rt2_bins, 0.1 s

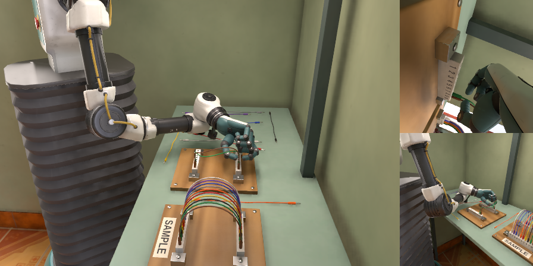R 288 -516 52, -54 -76 -37, 82 -57 0, 3, tips 18 34 106, 18 60 107, 6 43 72, -10 40 65, -22 39 57. Base. Camera -187 -1141 513, 44 78 -44, 87 -49 -1

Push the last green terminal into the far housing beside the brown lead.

0 132 133 131 130 127 128 230 128 130 128 128 127 127 128 128 128 128 128 129 128 128 129 128 128 128
